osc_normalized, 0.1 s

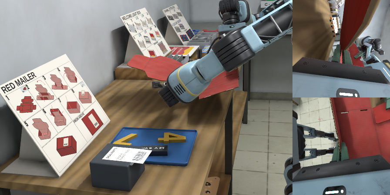R 319 -46 193, -16 50 -85, 98 15 -10, 3. L 491 94 117, -4 -100 -4, -36 -2 93, 8. Base. Camera 165 1534 541, 31 -90 -31, -95 -31 -6

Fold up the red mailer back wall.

[0.017, 0.021, -0.110, 0.018, -0.079, -0.026, 1.00, 0.025, 0.003, -0.033, 0.035, -0.236, -0.028, 0.93, 0.000, 0.000, 0.000]
